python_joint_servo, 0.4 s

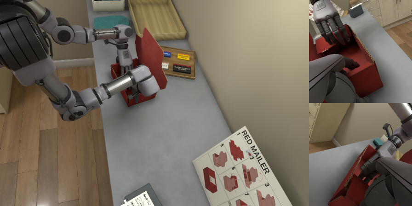R joints 7 -5 92 35 -93 -81, 435 -120 59, 4 6 -100, 9 99 7, 67, tips 15 8 126, 24 89 125, 5 90 125, -14 84 118, -35 81 110. L joints 28 -11 54 25 -91 -87, 467 84 14, -17 7 -98, 9 99 5, 79, tips 14 -29 124, 27 -117 119, 5 -130 117, -18 -124 115, -39 -98 105. Torso joints 678. Base. Camera 27 -720 986, 41 44 -80, 83 -55 12
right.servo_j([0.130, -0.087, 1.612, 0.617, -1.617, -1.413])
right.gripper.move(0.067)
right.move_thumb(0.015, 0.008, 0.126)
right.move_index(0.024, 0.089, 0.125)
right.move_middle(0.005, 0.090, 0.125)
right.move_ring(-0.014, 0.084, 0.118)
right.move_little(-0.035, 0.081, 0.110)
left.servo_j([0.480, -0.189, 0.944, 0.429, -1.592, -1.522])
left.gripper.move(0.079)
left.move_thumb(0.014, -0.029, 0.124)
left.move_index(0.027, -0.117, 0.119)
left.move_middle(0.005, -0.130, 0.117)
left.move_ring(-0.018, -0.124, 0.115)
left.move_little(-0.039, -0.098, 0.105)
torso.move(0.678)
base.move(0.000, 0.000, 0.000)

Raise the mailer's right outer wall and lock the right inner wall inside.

right.servo_j([0.129, -0.078, 1.553, 0.565, -1.596, -1.417])
right.gripper.move(0.050)
right.move_thumb(0.016, 0.032, 0.124)
right.move_index(0.022, 0.063, 0.123)
right.move_middle(0.005, 0.084, 0.125)
right.move_ring(-0.014, 0.079, 0.121)
right.move_little(-0.036, 0.081, 0.109)
left.servo_j([0.478, -0.204, 0.936, 0.393, -1.590, -1.505])
left.gripper.move(0.078)
left.move_thumb(0.015, -0.029, 0.123)
left.move_index(0.027, -0.116, 0.120)
left.move_middle(0.005, -0.128, 0.119)
left.move_ring(-0.018, -0.121, 0.116)
torso.move(0.676)
